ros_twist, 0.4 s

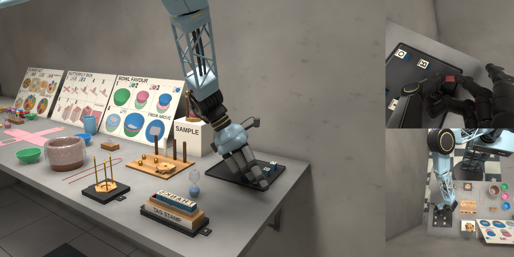R 784 -324 34, 26 -51 -82, -85 -53 5, 17, tips 0 -21 176, 30 91 178, 0 20 178, -30 -25 119. Base. Camera 88 -767 423, 67 69 -29, 71 -70 -1

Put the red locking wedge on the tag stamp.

twist: {linear: {x: -0.049, y: 0.019, z: 0.151}, angular: {x: 0.00, y: 0.00, z: -0.02}}
gripper: {position: 0.002}
thumb: {thumb_x: 0.000, thumb_y: 0.000, thumb_z: 0.000}
index: {index_x: 0.000, index_y: 0.000, index_z: 0.000}
middle: {middle_x: 0.000, middle_y: 0.000, middle_z: 0.000}
ring: {ring_x: 0.000, ring_y: 0.000, ring_z: 0.000}
cmd_vel: {linear: {x: 0.000, y: 0.000}, angular: {z: 0.000}}
